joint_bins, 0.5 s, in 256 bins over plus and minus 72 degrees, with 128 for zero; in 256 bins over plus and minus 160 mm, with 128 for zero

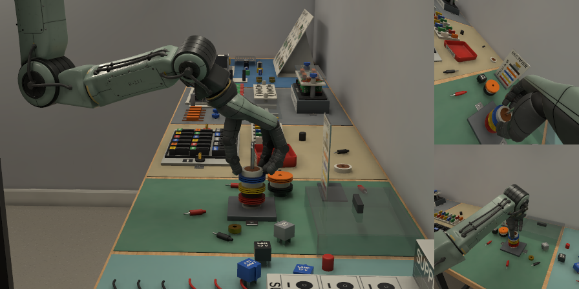R joints 28 -5 112 25 -79 -41, 496 -106 102, 1 0 -100, 97 25 1, 39, tips 20 27 148, 27 85 150, 5 86 150, -16 86 145. Torso joints 821. Camera 320 -1326 515, 8 95 -29, 100 -9 0

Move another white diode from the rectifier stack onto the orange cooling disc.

128 128 128 128 128 128 46 129 138 125 127 123 126 128 127 127 128 127 128 128
